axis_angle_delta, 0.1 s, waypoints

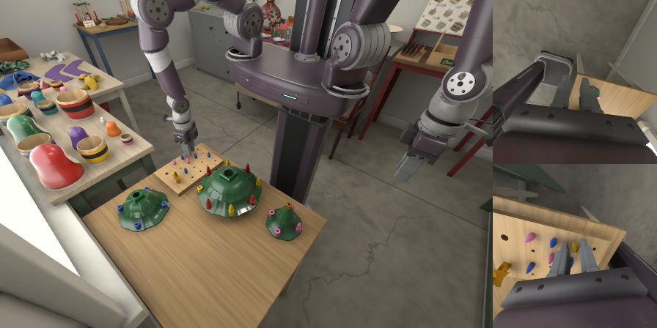R 318 -263 820, 0 0 -100, -90 -43 0, 22. L 171 416 1051, 0 -1 -100, 99 11 0, 22. Base. Camera 695 363 1429, -55 -46 -70, -65 76 1

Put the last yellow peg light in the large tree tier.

right position: -0.1 0.0 -0.5; rotation: 0.19 0.10 -0.98 0.8
left position: 0.0 0.0 0.0; rotation: 0.76 0.64 -0.12 0.6
base: 0.0 0.0 0.0
